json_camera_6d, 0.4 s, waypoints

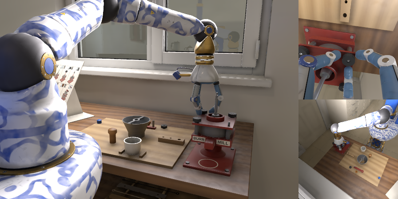R 181 34 818, 2 99 16, 71 -13 69, 33, tips 0 -25 146, 21 12 146, -21 12 147. Camera 352, 0 -97 -23
{"arm": {"position": [0.181, 0.034, 0.818], "rotation": [-0.699, -0.104, 0.707, 0.715, -0.128, 0.687], "gripper": 0.033, "thumb": [0.000, -0.025, 0.146], "index": [0.021, 0.012, 0.146], "middle": [-0.021, 0.012, 0.147]}}

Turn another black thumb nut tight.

{"arm": {"position": [0.181, 0.034, 0.819], "rotation": [-0.985, 0.050, -0.167, -0.173, -0.160, 0.972], "gripper": 0.033, "thumb": [0.000, -0.024, 0.146], "index": [0.021, 0.012, 0.146], "middle": [-0.021, 0.012, 0.147]}}
